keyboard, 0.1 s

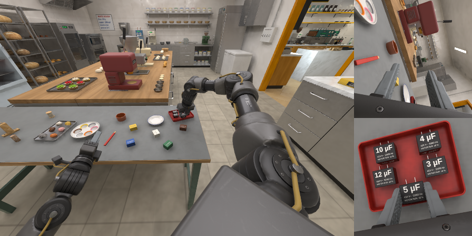R 45 505 736, -14 92 37, 93 0 35, 37. L -379 413 410, -12 0 99, 50 -87 6, 46. Camera 1391, 0 59 81, 100 0 0

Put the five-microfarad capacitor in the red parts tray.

R> f4 x10
